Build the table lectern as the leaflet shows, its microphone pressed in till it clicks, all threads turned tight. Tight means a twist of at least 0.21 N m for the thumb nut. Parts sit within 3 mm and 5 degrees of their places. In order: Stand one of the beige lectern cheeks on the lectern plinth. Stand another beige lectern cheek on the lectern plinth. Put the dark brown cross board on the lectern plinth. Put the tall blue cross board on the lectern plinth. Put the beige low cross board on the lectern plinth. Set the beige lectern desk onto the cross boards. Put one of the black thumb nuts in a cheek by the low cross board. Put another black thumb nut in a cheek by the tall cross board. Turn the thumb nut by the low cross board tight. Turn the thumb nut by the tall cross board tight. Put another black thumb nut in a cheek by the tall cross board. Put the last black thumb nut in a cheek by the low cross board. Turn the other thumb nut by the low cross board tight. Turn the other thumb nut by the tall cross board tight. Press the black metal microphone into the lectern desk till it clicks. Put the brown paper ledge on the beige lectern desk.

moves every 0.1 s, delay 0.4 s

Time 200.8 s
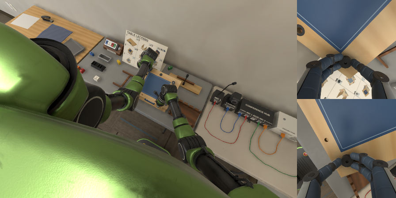C566 R528725344518594530583469546016t500482644i512517645m488515645e548646252 L496710409518594529402515510017t500517645i512484646m488482646e473644310

R500499499513560520500 L500499498512561519500
R500499499512554517500 L500499498511554517500
R500499499509538512500 L500499498508538512500
hold
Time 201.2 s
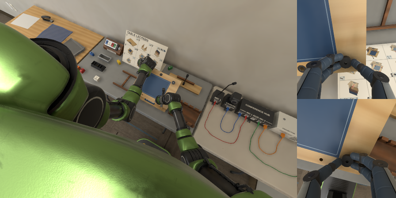C566 R529725344518594529597488477016t500482644i512517645m488515645e550650243 L497710409517594529431490572017t500517645i512485646m488482646e470648301

R500499498503507502500
hold
L500499497500500499500
Lt500488496i500510496m500509497
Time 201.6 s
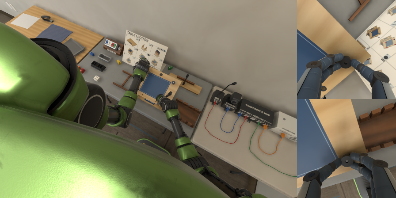C566 R529725344517594529566511426016t500482644i512517645m488515645e551652234 L497710409516594530488472595017t500517645i512485646m488482646e465651293

Rt500523490i500478491m500483493 Lt500490497i500508497m500507498
R500499498500499499500t500511496i500490496m500492497 Lt500495499i500504499m500503499
R500499498500497498500t500499500i500501500m500501500 L500499498499498499500t500500499i500499500m500499500
R500499499500494497500t500498500i500501500m500502500 L499499498499494498500t500501500i500498500m500498500
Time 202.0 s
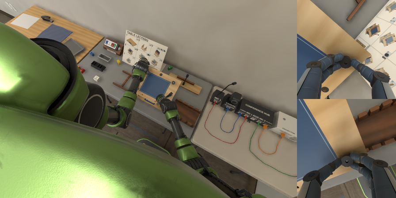C566 R528725344517594529565512425016t500482644i512517645m488514645e551652233 L497710409517594530489471595017t500518645i512485646m488482646e465651293

R500499499499490496500t500497500i500502500m500503500 L500499498498490497500t500502500i500497500m500497500
R500499499497482494500t500497500i500503500m500504500 L500499498497482494500t500503500i500496500m500496500
R500499499495473491500m500503500 L500499499495473491500t500505499i500494500m500495500
R500499499492459486500t500499500 L500499499492459487500t500505499i500494500m500497500
R501499499490446483500t500499500i500501500m500503500 L500499499490447483500t500503500
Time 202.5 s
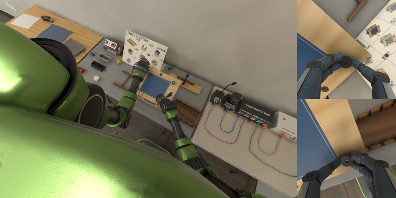C566 R528725344517594530568511428021t500480645i512519646m488516645e551652233 L496710409517594530485472595021t500520645i512483646m488480646e465651293

R500499500488437480500t500498500i500502500m500504500 L500499499489437480500
R500499499488433480500i500502501m500504501 L500498500488433479500
R500499499487432479500t500498501i500502501 L500498500488432479500
R500499498486432479500 L500498499487432479500
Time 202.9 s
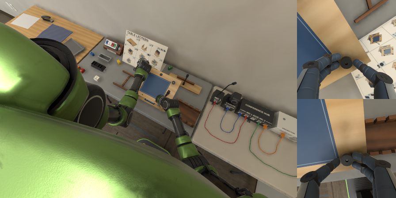C566 R529725344519594529590496456026t500477645i512522646m488520645e551651239 L497710409517594529449483584032t500525645i512477646m488476646e468650297

R500498498486432478500i500501500 L499499498487432479500
R500498498486432478500m500501500 L500498498486432478500
R501498498487432478500 L500498498486432478500
R500499498487432478500 L500498498486432478500
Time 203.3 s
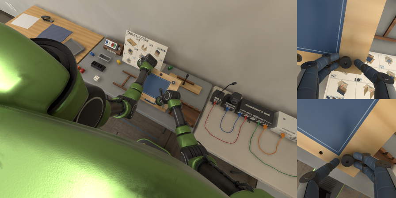C566 R528725344518593531589472534032t500475645i512524647m488524646e548647252 L496710409518593531403511523033t500526645i512476646m488476646e473645309

R501499498487432478500 L500498497487432478500
R501499498487432477500 L500498497487432478500
R501498498487433477500 L500498498487432478500
R500498498487433478500 L501498498487433478500
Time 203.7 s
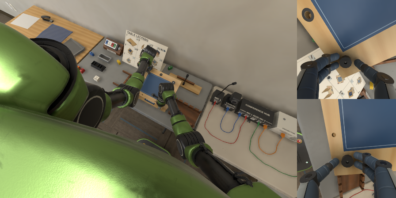C566 R529725344517594531526466590033t500474646i512524647m488524646e543641262 L497710409517594531424533443033t500526645i512476646m488476646e474638320

R500499498487433478500 L501499498487433478500
R500499498487432478500 L501499498487432478500
R501499499488432477500 L500498499488432477500
R501499499488432477500 L500498498488432477500
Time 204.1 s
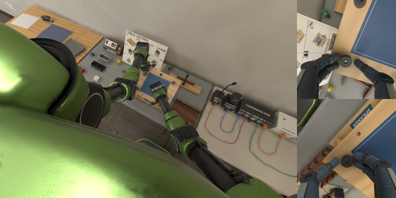C566 R529725344517594531453480586033t500474646i512524647m488525646e538639265 L497710408517594531489533406033t500526645i512476646m488476646e471637324

R501499498488432478500 L501498498488432477500
R501499498488432478500 L501499498488432478500
R501499498488432478500 L501499499488432478500
R500499499488432478500 L500499499489432478500
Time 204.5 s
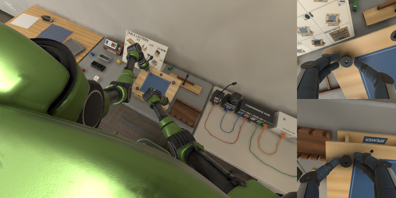C566 R529725344517594530402513514033t500474646i512524647m488525646e537644255 L497710408516594530575508434033t500526645i512476646m488476646e464642317

R500499499489436480500 L500499499490436479500
R500499499491442482500 L500499499491442481500
R500499499492449485500 L500499499492449484500
R500498500495465490500 L501498499495466489500
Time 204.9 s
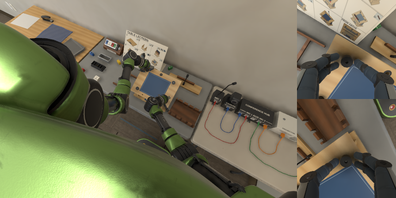C566 R529724344518594529430532437033t500474646i512524647m488525646e543650242 L497710409516594529597480511033t500526645i512476646m488476646e462648304

hold
R501499500 L501499499500494498500
hold
hold
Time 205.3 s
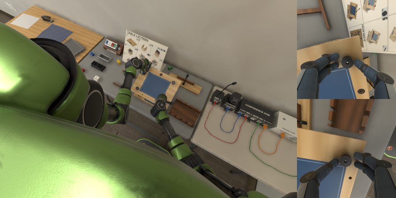C566 R529725344518594529493530405033t500474646i512524647m488525646e548652234 L497710409517594529562467571033t500526645i512476646m488476646e463651295

hold
R500499498501501501500t500505500i500496500m500496500 L501498499500502501500t500496500i500503500m500503500
R500499498501503501500i500495500 L501498499501504501500i500504500m500504500
R500499499501506502500t500505500i500495500m500495500 L500499499501506502500t500496500m500504500
